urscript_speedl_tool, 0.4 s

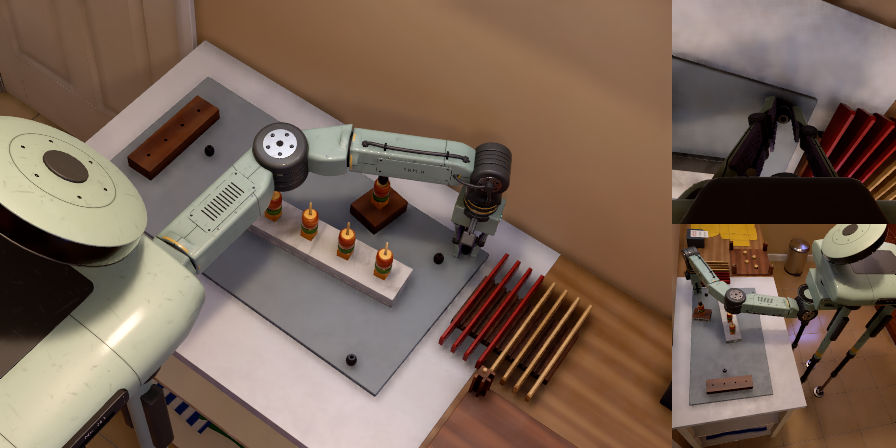R 344 1616 1065, 0 100 0, 93 0 -36, 18. Base. Camera 1649, 5 82 56, 100 -6 0

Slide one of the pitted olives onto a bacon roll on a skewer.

speedl(in_tool([-0.001, -0.002, -0.025, 0.00, 0.00, 0.00]), a=5)
rq_move(222)
set_base([0.000, 0.000, 0.000])
